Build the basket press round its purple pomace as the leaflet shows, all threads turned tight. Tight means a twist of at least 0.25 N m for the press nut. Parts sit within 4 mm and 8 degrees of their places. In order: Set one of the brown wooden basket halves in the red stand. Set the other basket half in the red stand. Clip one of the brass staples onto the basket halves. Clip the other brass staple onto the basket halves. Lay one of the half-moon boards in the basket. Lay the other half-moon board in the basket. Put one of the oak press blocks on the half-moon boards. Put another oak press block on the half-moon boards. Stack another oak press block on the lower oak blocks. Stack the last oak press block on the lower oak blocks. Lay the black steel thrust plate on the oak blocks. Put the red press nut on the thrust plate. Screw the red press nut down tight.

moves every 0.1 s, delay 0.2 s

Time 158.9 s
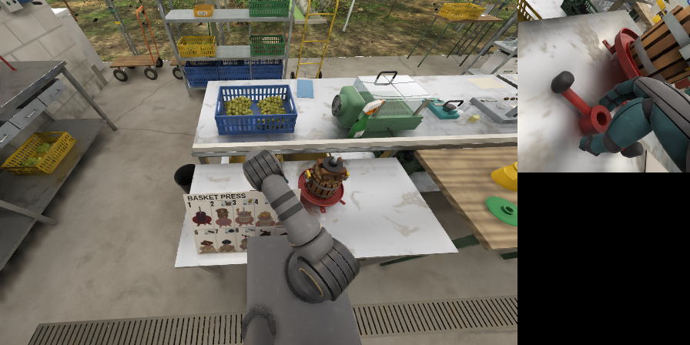C555 R529698371500600500600500506052t513507605i518571605m503571605e507592316

Rt500505500i500496500m500495500
hold
Rt500505500i500495500m500495500
Rt500504500i500495500m500495500
Rt500504500i500495500m500495500
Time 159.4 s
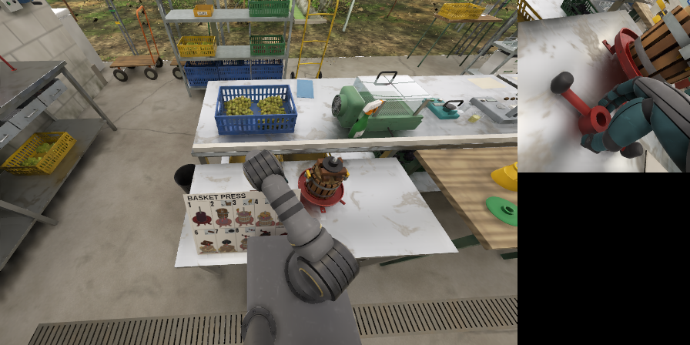C555 R530698371500600500600500506044t513511605i518568605m503567605e507592316

Rt500504500i500495500m500495500
Rt500504500i500495500m500495500
Rt500504500i500494500m500495500
Rt500499500i500494500m500495500
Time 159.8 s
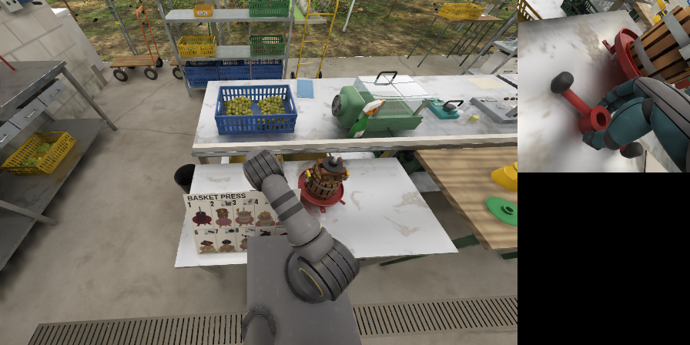C555 R530698371500600500600500506033t513516605i518562606m503561605e507592316

Rt500507499i500495499m500498499
Rt501518496i500490497m500495498
R500499500t502529491i499485495m501493497
R501488501500499501500t502526491
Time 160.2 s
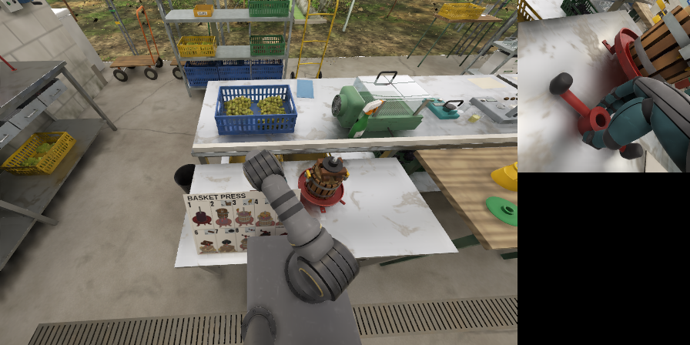C555 R530698371500600500600500506030t513516605i518559606m503558605e507592316

R502473502500498501500t501518495i499490497m500495498
R506453508501492500500t502520494i500487496m500493497
R511438514500484500500i500487496
R518432523500474500500e523452483
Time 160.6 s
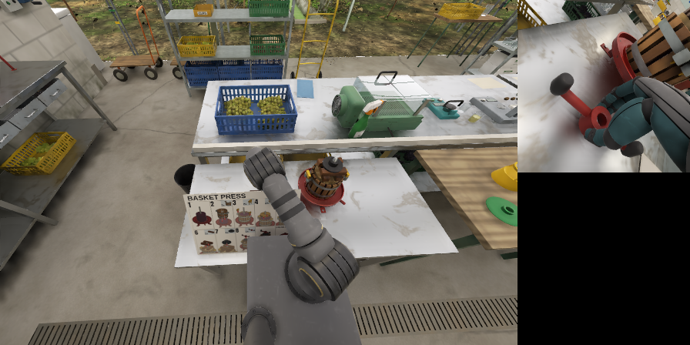C555 R530693372499600500600501507027t513519604i517559605m503559605e508589315

R523434529500467500500t502522493i499486495m501492497
R526441532500462500500t502525492i499484495m501491497
R527446532500461500500
R528449529500460500500
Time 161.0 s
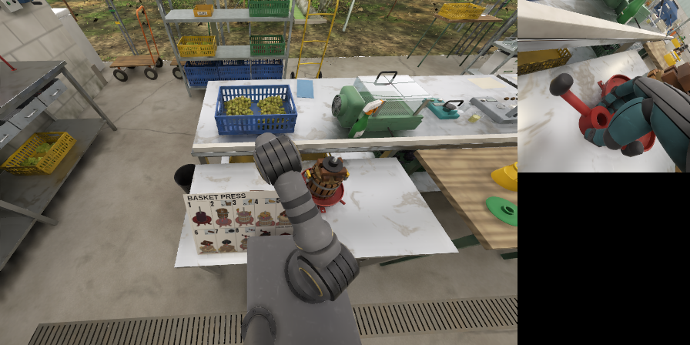C555 R536671380499600500593501538027t513519604i518558605m503559605e514574309

R529451524500460500500t503525492
R531451516500460500500
R533452508500461500500
R535453498501462500500
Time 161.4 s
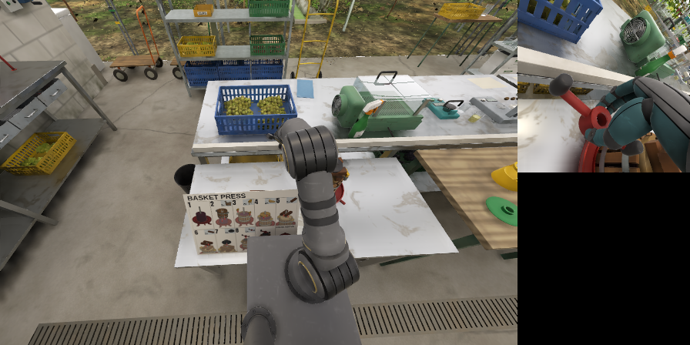C555 R545654389499600499565501576027t513519604i519558605m504559605e527563304

R535456490501464500500
R535460483501465500500
R534465479500466500500
R534469475500465501500
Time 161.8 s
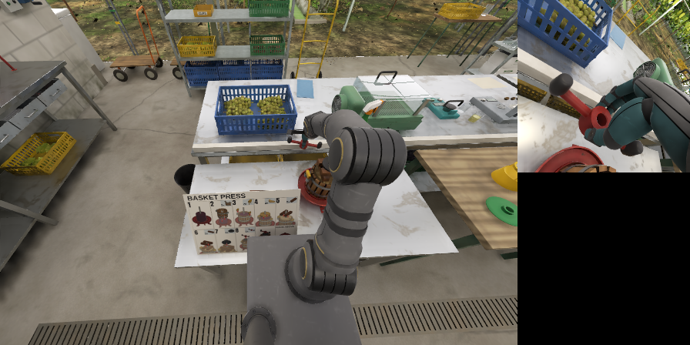C555 R557638388500600499525501597027t513519604i519558605m504559605e545555295

R535474470500463501500
R536480465500461501500
R536486461500460502500e534505478
R534492460500462502500
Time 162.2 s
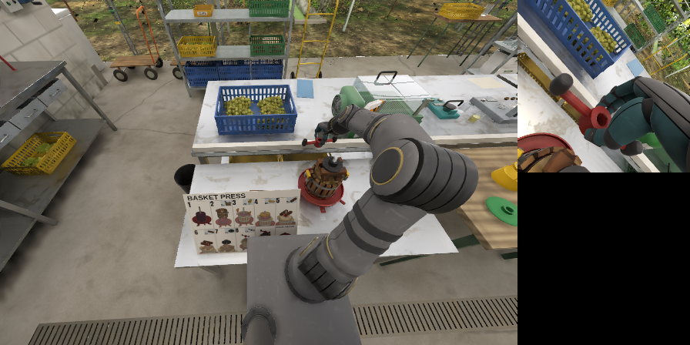C555 R569628379501600499483501599027t513519604i519558605m504559605e559552284

R529496465500468502500
R522500472500475502500
R512501484500485501500
hold
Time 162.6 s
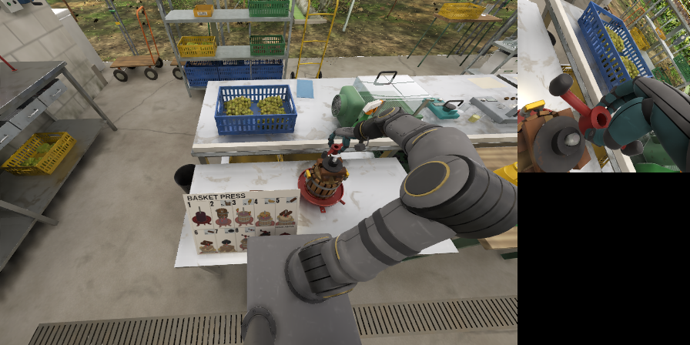C555 R580626366501600500444500583027t513519604i519558605m504559605e569554278

hold
R499499500499499501500
hold
hold
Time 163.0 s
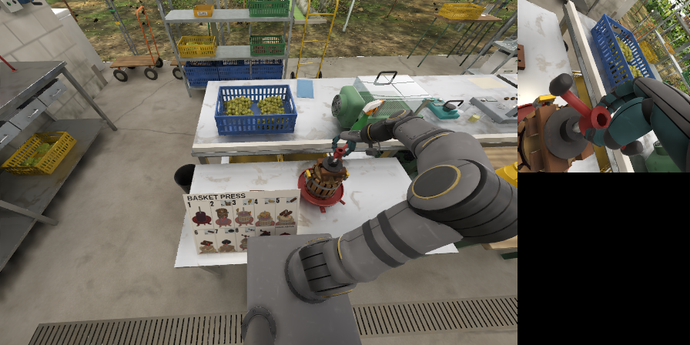C555 R583626363500600501437500577027t513519604i519558605m504559605e572555277

hold
Rt504525491
hold
R499500501
hold
